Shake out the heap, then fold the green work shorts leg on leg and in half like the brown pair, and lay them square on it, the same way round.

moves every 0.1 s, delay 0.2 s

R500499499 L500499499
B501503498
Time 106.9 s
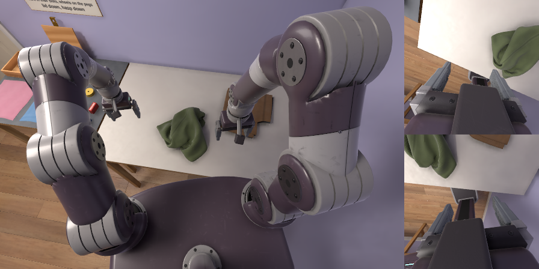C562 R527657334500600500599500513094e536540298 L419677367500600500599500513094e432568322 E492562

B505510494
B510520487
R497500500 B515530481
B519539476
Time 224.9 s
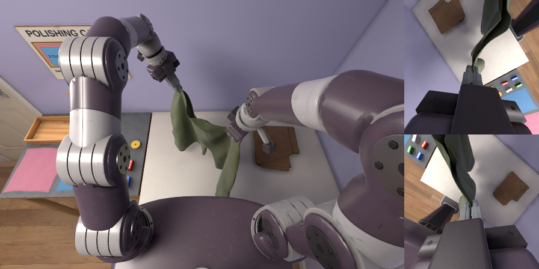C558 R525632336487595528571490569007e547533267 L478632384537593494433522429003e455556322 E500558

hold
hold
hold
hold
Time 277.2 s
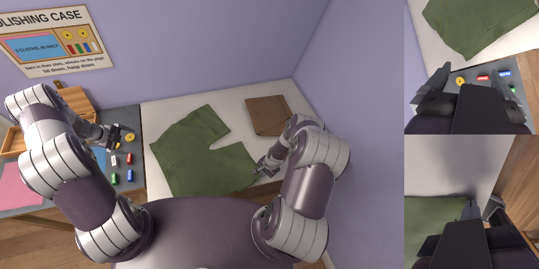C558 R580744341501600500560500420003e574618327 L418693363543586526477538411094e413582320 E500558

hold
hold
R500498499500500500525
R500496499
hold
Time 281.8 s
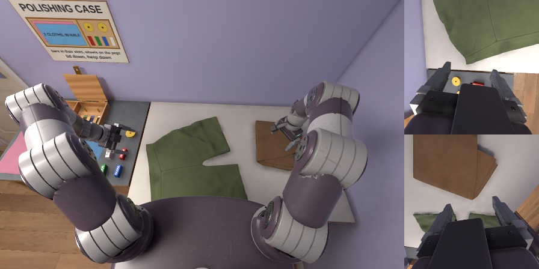C558 R594700367500600500545500411094e576587327 L417693363543587526477538411094e412583320 E500558

B549495535
B543495530
B534496524
B523497516
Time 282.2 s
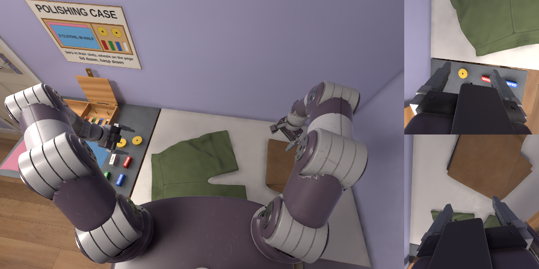C558 R594700366500600500545500411094e576587325 L418694362543587526477538411094e413582318 E500558

B511499507
hold
hold
hold
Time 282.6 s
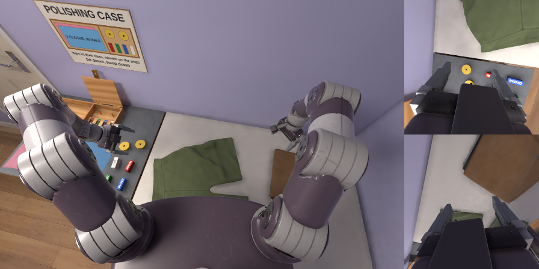C558 R594700366500600500545500411094e576587325 L417693361543587526477538411094e412582318 E500558

hold
hold
hold
L500499502501499501500
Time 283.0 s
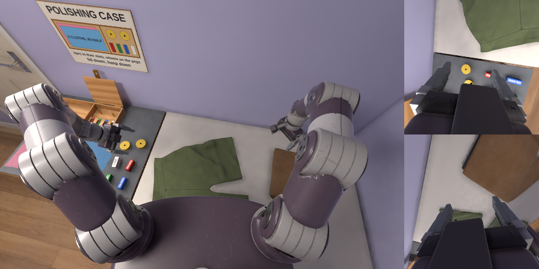C558 R594700367500600500545500411094e576587327 L418693363543587526477538411094e412582320 E500558

R500498497 L499499508504498503500
L499499516506496505500
L498499524507494507500
L496500529507492509500
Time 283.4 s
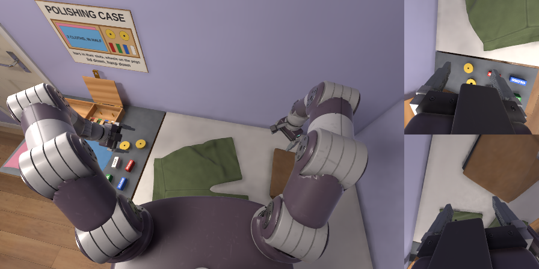C558 R594699367500600500545500411094e576587327 L417693367539587532478542412094e414582321 E500558

L494500530507491511500
L492499527507490512500
L492499522505489513500
L493500516501488514500
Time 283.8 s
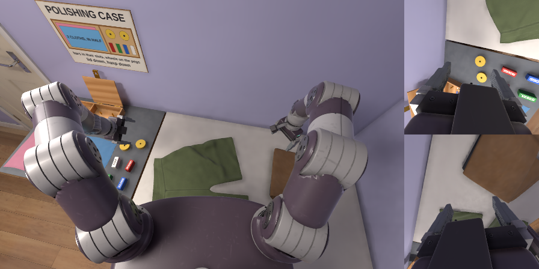C558 R594700367500600500545500411094e576587327 L415694380521587544482548414094e420583322 E500558

L496501508497488513500
L500503500494488512500
L506505492491489509500
L513506485488490506500
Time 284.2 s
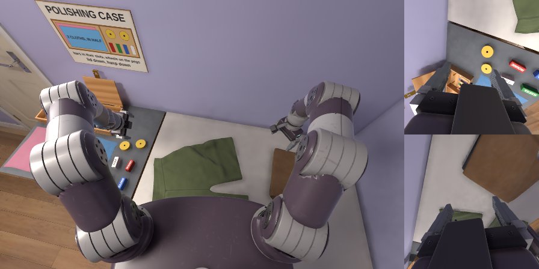C558 R594699367500600500545500411094e576587327 L413695384496590543489542410094e429583325 E500558

L520507479486491503500
L527507475485493500500
L532507472485495497500e518496514
L534506473485496494500
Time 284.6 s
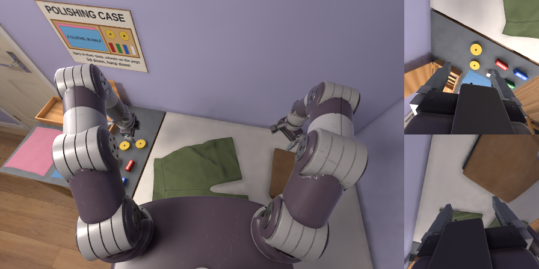C558 R594700367500600500545500411094e576587327 L421697377487596524500524403094e435578335 E500558

L540504473485497491500
L540503476487498490500
L530501484492499492500
L518500490495499495500
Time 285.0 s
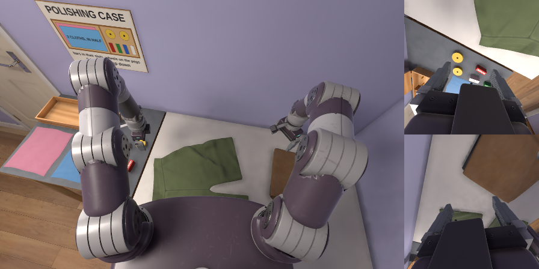C558 R594699367500600500545500411094e576587327 L435699367495600505506505400094e442577337 E500558

L509499494
L502499498499500498500
L500499499
hold
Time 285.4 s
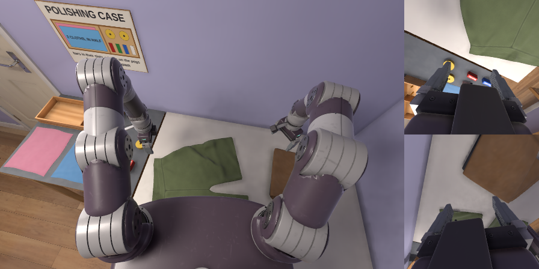C558 R594700367500600500545500411094e576587327 L440699365500600500507500400094e444577337 E500558

hold
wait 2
L498500498
hold
hold
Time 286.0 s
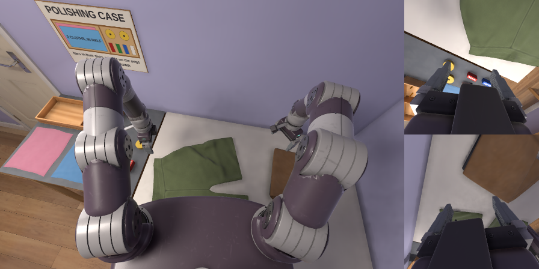C558 R594700367500600500545500411094e576587327 L440699365500600500507500400094e443577337 E500558

hold
R500500499 L499500499
R500504499e500507501 L499505499e501506501
R500512499e500514501 L500512499e501514500
R499519499e500521501 L500519499e501521500
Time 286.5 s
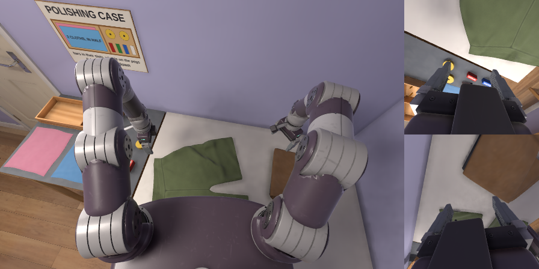C558 R594700367500600500545500411094e576587327 L440700365500600500507500400094e443578338 E500558

R499524499e500526501 L500524499e501526502
R500525499e500526502 L499525500e500526503
R500520499e500522501 L499521499e500522501
R500518499e500520500 L500519499e501520500
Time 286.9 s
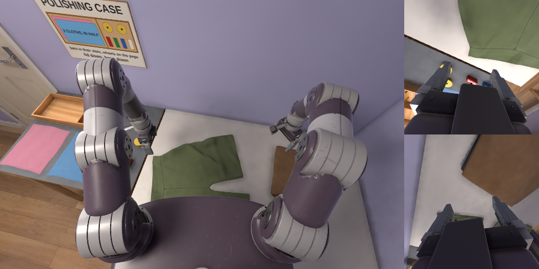C558 R594702367500600500545500411094e576589327 L440701365500600500507500400094e443579338 E500558

R499518499e500521501 L500519499e501520500
R500519499e500521501 L500519499e501521501
R500518499e500520501 L499518499e501520500
R500516499e499519500 L499516499e501518499
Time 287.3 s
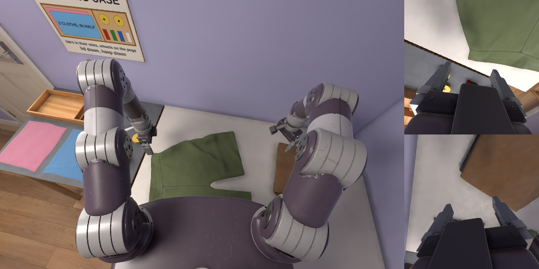C558 R594701367500600500545500411094e576588327 L440701365500600500507500400094e443579338 E500558

R499510500e499514499 L500511499e501513498
hold
hold
hold
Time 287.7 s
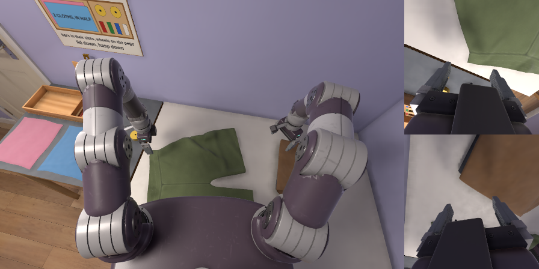C558 R594699367500600500545500411094e576587327 L440699365500600500507500400094e443577337 E500558

hold
R500500499
R498500500500501500460 L499500499500500500460
R490500504500502500500 L499501500
R480501510500504500500 L499502500500501500500
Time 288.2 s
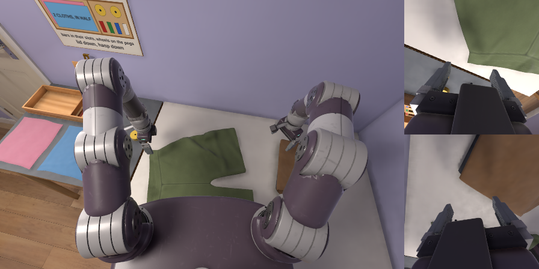C558 R594700367500600500545500411094e576587327 L440700365500600500507500400094e443578337 E500558

R470502517500506500500 L499504501
R463502521500508500500 L499506502500501500500
R461502522500509500500 L499506502500502500500
R461502523501509500500 L499505501
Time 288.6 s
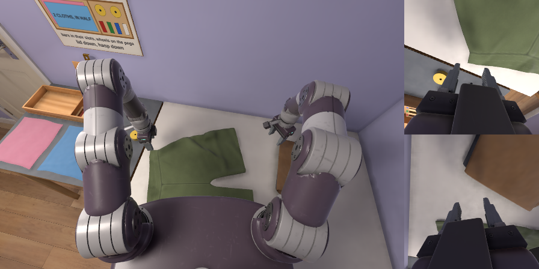C558 R584701373500600500538500408054e568589331 L440701365500600500506500400054e443580338 E500558

R461503522501508500500 L499505501501501500500
R460502522501508500500 L499506501501501500500
R461502522501509500500 L500506501
R461503523501509501500 L500506502500501501500
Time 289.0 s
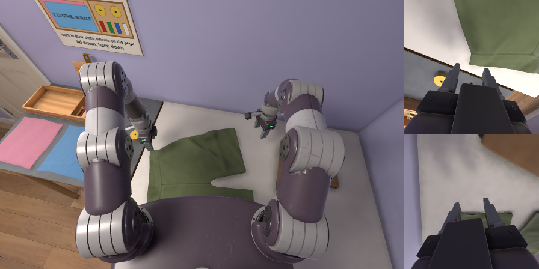C558 R567702383500600499526499403054e558594336 L440704366500600500503500400054e443582339 E500558

R463506522501508501500 L499507502500502501500
R466512520500507500500 L500511501
R471522517 L500517500
R477528514501501501500 L500521500
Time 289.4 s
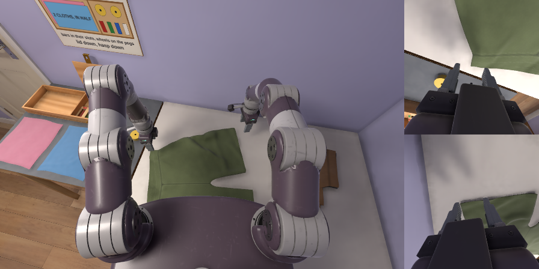C558 R551704393500600500513500401054e548603340 L439708367499600500501500400054e443586340 E500558

R485526509 L500518499
R490519505 L500512498
R496509502 L500505499
L500501499
